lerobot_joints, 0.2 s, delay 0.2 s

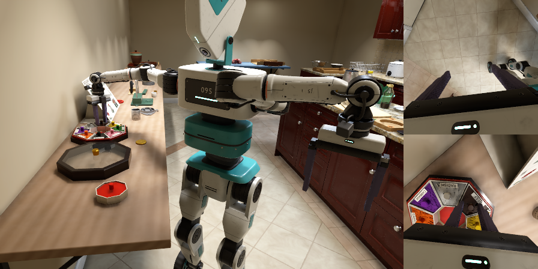R joints 90 119 -100 61 -85 81 -148, 54 -786 54, 0 0 -100, -100 1 0, 44. L joints 106 -11 83 106 72 95 83, 330 500 221, 0 0 -100, 0 -100 0, 128. Torso joints 396. Base. Camera 977 511 587, -78 -50 -37, -55 84 4
{"right_j1.pos": 90.3, "right_j2.pos": 119.1, "right_j3.pos": -100.1, "right_j4.pos": 60.5, "right_j5.pos": -85.0, "right_j6.pos": 81.2, "right_j7.pos": -148.4, "right_grip.pos": 34, "left_j1.pos": 105.8, "left_j2.pos": -10.9, "left_j3.pos": 83.1, "left_j4.pos": 105.9, "left_j5.pos": 72.3, "left_j6.pos": 95.0, "left_j7.pos": 83.3, "left_grip.pos": 100, "t1.pos": 396.2, "forward.pos": 0.0, "left.pos": 0.0, "turn_left.pos": 0.0}

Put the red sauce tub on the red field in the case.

{"right_j1.pos": 87.9, "right_j2.pos": 122.3, "right_j3.pos": -90.6, "right_j4.pos": 69.6, "right_j5.pos": -88.0, "right_j6.pos": 88.0, "right_j7.pos": -142.2, "right_grip.pos": 34, "left_j1.pos": 105.6, "left_j2.pos": -10.9, "left_j3.pos": 83.3, "left_j4.pos": 106.0, "left_j5.pos": 72.5, "left_j6.pos": 94.9, "left_j7.pos": 83.3, "left_grip.pos": 100, "t1.pos": 397.9, "forward.pos": -0.3, "left.pos": -0.1, "turn_left.pos": 0.0}
